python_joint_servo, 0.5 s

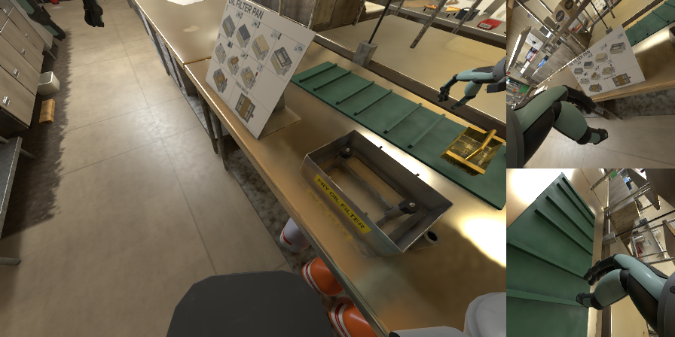R joints 64 92 -44 66 109 -68 3, 580 -610 996, 2 -24 -97, 100 8 0, 25, tips 12 21 105, 20 58 105, 5 58 105. L joints 120 84 -63 104 136 -101 61, 486 209 1207, 0 0 -100, -91 41 0, 40, tips 13 -13 105, 20 -66 105, 5 -65 105. Torso joints 182. Base. Camera 183 -10 1286, 56 -5 -83, -7 -100 1
right.servo_j([1.116, 1.607, -0.771, 1.155, 1.902, -1.194, 0.050])
right.gripper.move(0.025)
right.move_thumb(0.012, 0.021, 0.105)
right.move_index(0.020, 0.058, 0.105)
right.move_middle(0.005, 0.058, 0.105)
left.servo_j([2.092, 1.464, -1.098, 1.814, 2.376, -1.765, 1.059])
left.gripper.move(0.040)
left.move_thumb(0.013, -0.013, 0.105)
left.move_index(0.020, -0.066, 0.105)
left.move_middle(0.005, -0.065, 0.105)
torso.move(0.182)
base.move(0.000, 0.000, 0.000)

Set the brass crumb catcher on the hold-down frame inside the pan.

right.servo_j([1.116, 1.607, -0.771, 1.155, 1.901, -1.195, 0.051])
right.move_index(0.020, 0.058, 0.106)
right.move_middle(0.005, 0.059, 0.106)
left.servo_j([2.091, 1.465, -1.098, 1.814, 2.376, -1.764, 1.058])
left.move_thumb(0.013, -0.013, 0.104)
